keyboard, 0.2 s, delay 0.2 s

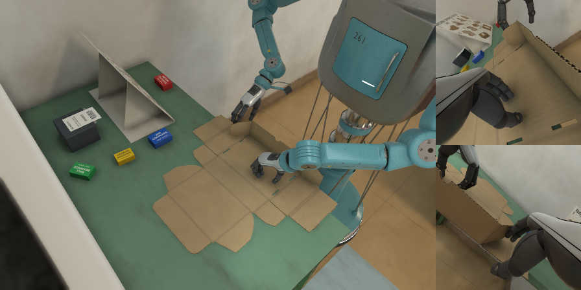R 113 805 858, -20 96 -18, -72 -27 -64, 61, tips 15 9 124, 21 84 126, 4 85 125. L 177 832 618, 0 100 -1, 81 0 -58, 35, tips 15 -20 124, 21 -69 125, 4 -71 125. Base. Camera 849, 1 74 67, 100 -2 0

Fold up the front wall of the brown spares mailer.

R> d24 r7 s17 i3 l3 z2 L> x1
